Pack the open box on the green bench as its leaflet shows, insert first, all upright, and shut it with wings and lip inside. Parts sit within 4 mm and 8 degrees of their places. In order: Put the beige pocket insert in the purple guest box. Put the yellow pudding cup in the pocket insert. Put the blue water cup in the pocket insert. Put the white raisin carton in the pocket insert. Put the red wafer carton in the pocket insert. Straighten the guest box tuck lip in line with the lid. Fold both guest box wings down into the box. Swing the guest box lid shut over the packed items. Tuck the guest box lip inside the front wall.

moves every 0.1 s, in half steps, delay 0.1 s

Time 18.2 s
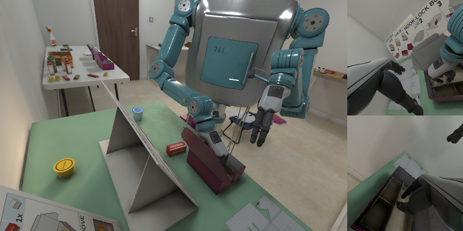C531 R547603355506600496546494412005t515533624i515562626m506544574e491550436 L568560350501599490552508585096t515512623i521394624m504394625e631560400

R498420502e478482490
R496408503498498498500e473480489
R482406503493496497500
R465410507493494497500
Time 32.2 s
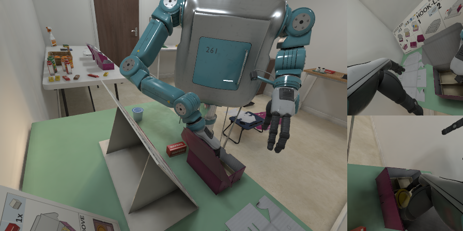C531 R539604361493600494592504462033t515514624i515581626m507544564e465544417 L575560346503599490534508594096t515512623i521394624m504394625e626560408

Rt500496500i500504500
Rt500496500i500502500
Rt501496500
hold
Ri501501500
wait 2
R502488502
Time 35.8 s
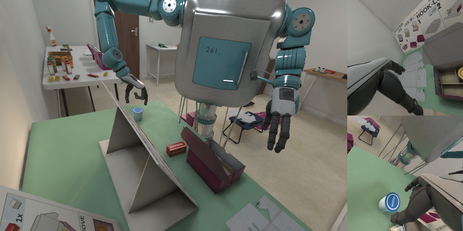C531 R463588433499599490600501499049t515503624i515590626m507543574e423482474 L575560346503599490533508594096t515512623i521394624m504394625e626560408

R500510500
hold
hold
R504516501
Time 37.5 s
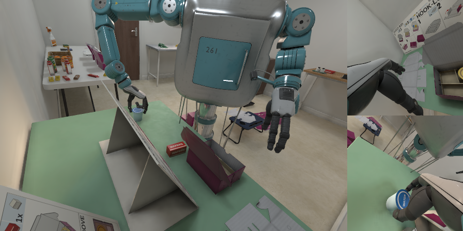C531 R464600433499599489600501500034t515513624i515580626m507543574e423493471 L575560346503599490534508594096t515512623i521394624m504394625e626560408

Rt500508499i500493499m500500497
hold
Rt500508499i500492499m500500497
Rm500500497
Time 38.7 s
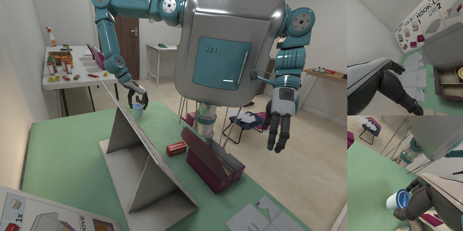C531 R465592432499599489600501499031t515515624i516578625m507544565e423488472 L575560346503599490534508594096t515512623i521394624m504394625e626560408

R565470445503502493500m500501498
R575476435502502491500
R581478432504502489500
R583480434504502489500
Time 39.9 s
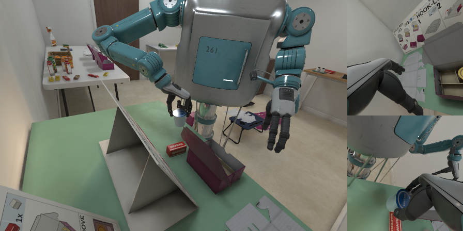C531 R516576393511599496599489491031t515515624i516578625m507545562e431522442 L575560346503599490533508594096t515512623i521394624m504394625e626560408

R575482423499508504500
R570486418497510505500
R563490413497512507500
R559494410498512509500
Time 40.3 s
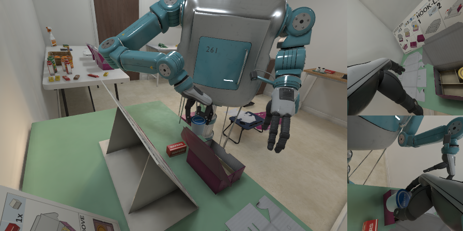C531 R532573376507600495598492484031t515515624i516578625m507545562e444530422 L575560346503599490533508594096t515512623i521394624m504394625e626560408

R556498408496512509500
R554502407494512509500
R547508414494510509500e568490441
R539514428495510507500e559490455
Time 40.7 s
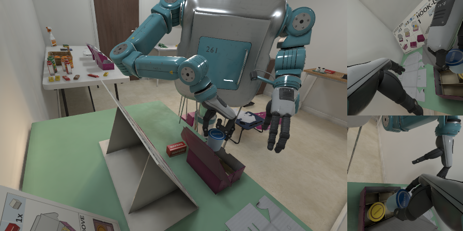C531 R544573356499600492597499475031t515515624i516578625m507545562e460531406 L575560346503599490533508594096t515512623i521394624m504394625e626560408

R525524451495510505500
R510534478496508503500
R501532496
R498516500
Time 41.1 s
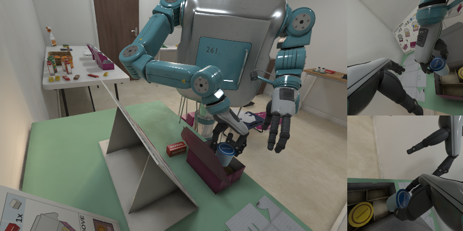C531 R548578347495599491595502470031t515515624i516578625m507545562e470531400 L575560346503599490534508594096t515512623i521394624m504394625e626560408

hold
hold
hold
R498524502498502500500
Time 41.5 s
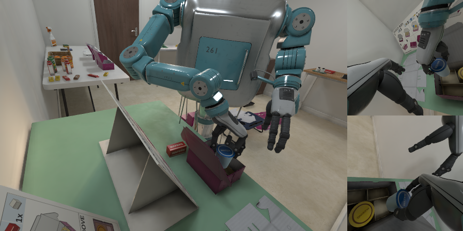C531 R548580347495599490595502469031t515515624i516578625m507545562e470532401 L575560346503599490534508594096t515512623i521394624m504394625e626560408

R498550502496504501500
R498564502
R500566502
R500556500
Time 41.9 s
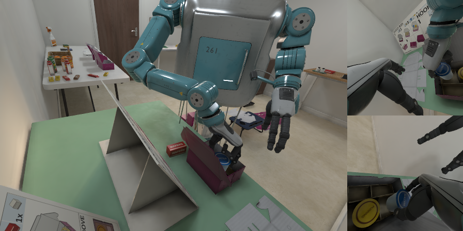C531 R548590347495599489595501468031t515515624i516578625m507545562e471535403 L575560346503599490534508594096t515512623i521394624m504394625e626560408

R500542500
R500528500
R500520502
R500508500
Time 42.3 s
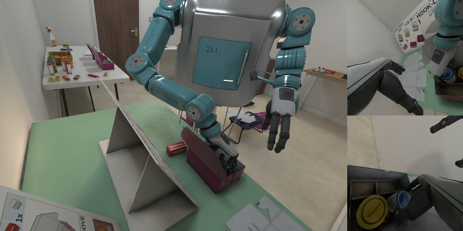C531 R548599347495599489595501468031t515515624i516578625m507545562e474539405 L575560346503599490533508594096t515512623i521394624m504394625e626560408

R500502500t501506500i500494500
Rt500502500i500498500
Rt500499500i500501500
Rt500499500i500501500
Rt500498500i500502500
Rt500498500i500503500
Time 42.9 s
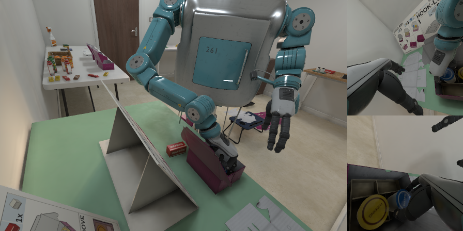C531 R548599347495599489595501468034t515513624i515580625m507545562e474539405 L575560346503599490533508594096t515512623i521394624m504394625e626560408

Rt500496500i500504500
Rm500499504
Rm500499506
Rm500500506
Rm500500506
Rm500500506
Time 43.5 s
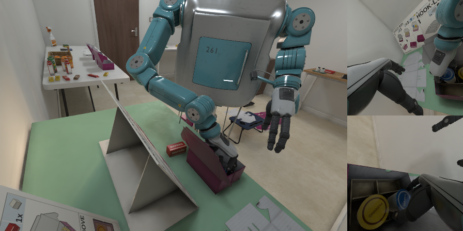C531 R548599347495599489595501468039t515509624i515584625m507544568e474539405 L575560346503599490533508594096t515512623i521394624m504394625e626560408

hold
hold
R500488500
R500472500
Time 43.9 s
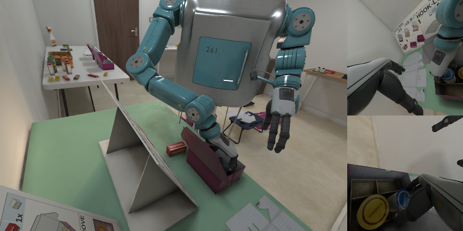C531 R548599347495599489595501468040t515509624i515584625m507544574e474539405 L575560346503599490533508594096t515512623i521394624m504394625e626560408

R500454502500502500500
R499442504502504500500t500501500i500499500
R497438507502508498500
R490444514501514496500
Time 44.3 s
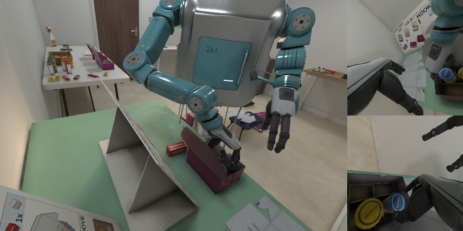C531 R548590348495599489594501466039t515509624i515584625m507544574e472537404 L575560346503599490534508594096t515512623i521394624m504394625e626560408

R473462540507522493500
R455480565512526488500
R442494582514528487500
R435502587516530487500
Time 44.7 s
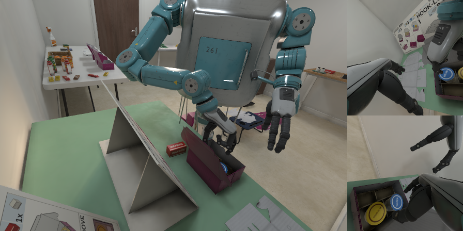C531 R542582356499600494588498453039t515510624i515583625m507544574e462537410 L575560346503599490534508594096t515512623i521394624m504394625e626560408

R433508590516528489500
R433512588517528491500e429492590
R430512584517530491500
R425512581515530493500
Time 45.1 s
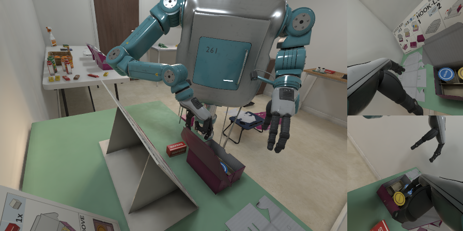C531 R529583375508600504576497435039t515510624i515583625m507544574e447538430 L575560346503599490534508594096t515512623i521394624m504394625e626560408

R421512578515530495500
R419514576515532495500
R416514573516532497500
R413512569514532497500
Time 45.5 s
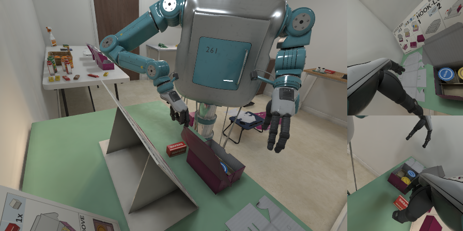C531 R512585393515598512558501419039t515510624i515583625m507544574e434530451 L575560346503599490534508594096t515512623i521394624m504394625e626560408

R412512565514534499500
R410514563514534501500
R407514560513536504500
R405512556513538504500
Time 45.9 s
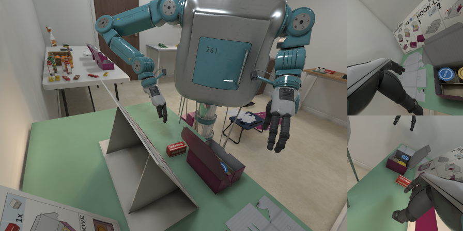C531 R493588408519596518536510407039t515510624i515583625m507544574e425511467 L575560346503599490534508594096t515512623i521394624m504394625e626560408

R405508548511540506500
R407506538510544508500
R409502523506550513500
R412496506501556516500
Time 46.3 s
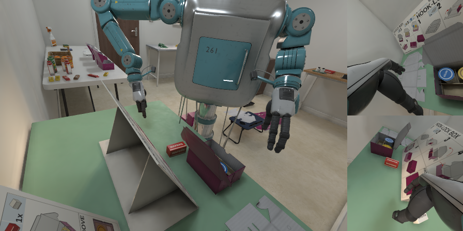C531 R473590418521596519506519402039t515510624i515583625m507544574e422490470 L575560346503599490534508594096t515512623i521394624m504394625e626560408

R425490481495558519500
R440490464491558520500
R454504462491556516500
R466520470494552511500
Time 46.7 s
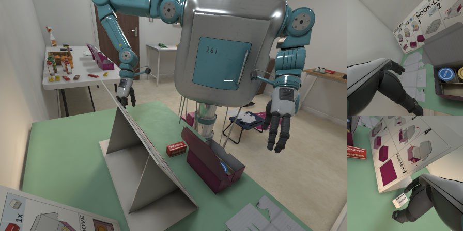C531 R456588415515598510464514408039t515510624i515583625m507544574e422486471 L575560346503599490533508594096t515512623i521394624m504394625e626560408

R480536481499542506500
R495542493503530504500
R502528500502516502500
R502510500
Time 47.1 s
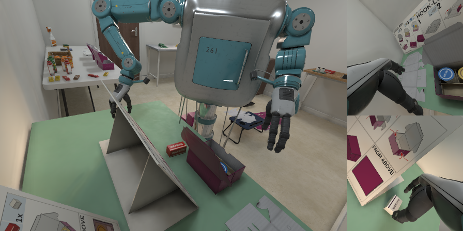C531 R451595411511599504436510424039t515510624i515583625m507544574e423499470 L575560346503599490534508594096t515512623i521394624m504394625e626560408

R500502500
hold
R500502500
R502518500
R504534499
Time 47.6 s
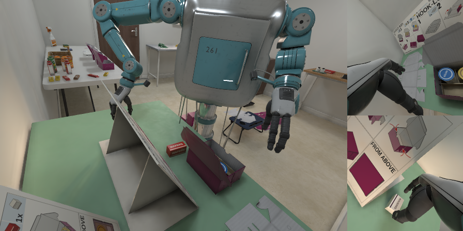C531 R451596411511599504434510425039t515510624i515583625m507544574e423501470 L575560346503599490534508594096t515512623i521394624m504394625e626560408

R502538500
R500532500
R500524500
R500518500
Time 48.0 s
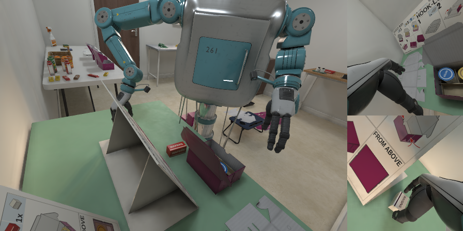C531 R452603411511599504435511425039t515510624i515583625m507544574e425507470 L575560346503599490534508594096t515512623i521394624m504394625e626560408

hold
hold
hold
Rt500505500i500494500
Rt500511500i500489500
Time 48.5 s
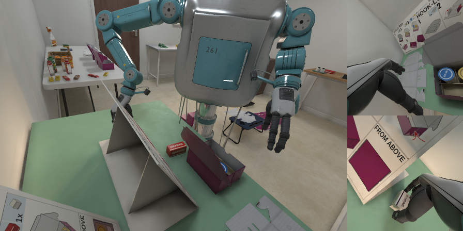C531 R452606411511599504435511425039t515510624i515583625m507544574e425509470 L575560346503599490533508594096t515512623i521394624m504394625e626560408

Rt500503500i500497500
Rt500506499i500494499m500500497
Rt500499500i500498500m499500500
Rt500504500i500494500m500500499
Rt500505500i500494500m500500497
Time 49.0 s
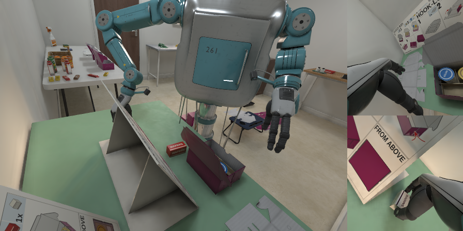C531 R452606411511599504435511425027t515517624i515575625m506544572e425509470 L575560346503599490533508594096t515512623i521394624m504394625e626560408

Rt500507499i500493499
Rt501508499i501493499m500500497
Rm500500497
Rt500507499i501493499m500500497
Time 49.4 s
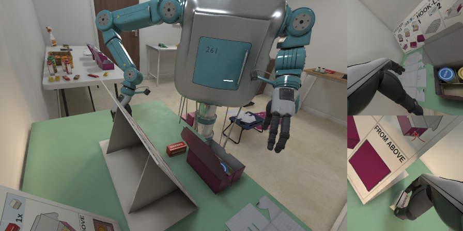C531 R452606411511599504435510425026t515517624i515574625m506544569e425509470 L575560346503599490534508594096t515512623i521394624m504394625e626560408

R500494500m500500497
R500482500
R502470502500494502500
R505460503502486502500m500501499
